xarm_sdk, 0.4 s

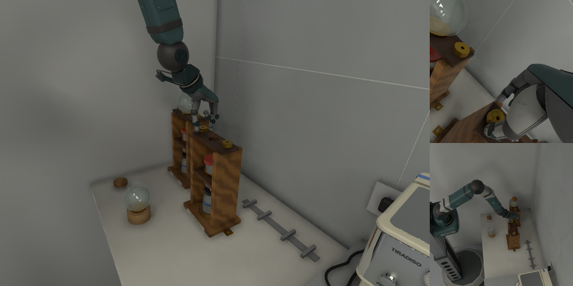R 608 -24 291, 0 0 -100, 100 -7 0, 26, tips 11 15 125, 15 70 125, 6 43 74. Base. Camera 153 -530 540, 64 65 -41, 72 -69 4
arm.set_servo_cartesian([608.2, -23.8, 291.4, -179.9, 0.1, 86.3])
arm.set_gripper_position(234)
arm.move_thumb(10.6, 15.2, 124.9)
arm.move_index(15.2, 70.0, 125.5)
arm.move_middle(6.4, 43.4, 74.0)
base.move(0.0, 0.0, 0.0)

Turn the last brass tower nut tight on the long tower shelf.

arm.set_servo_cartesian([595.8, -26.0, 291.3, -180.1, 3.4, 90.1])
arm.set_gripper_position(128)
arm.move_thumb(17.4, 26.4, 124.0)
arm.move_index(14.9, 70.0, 125.5)
arm.move_middle(6.3, 43.5, 73.6)
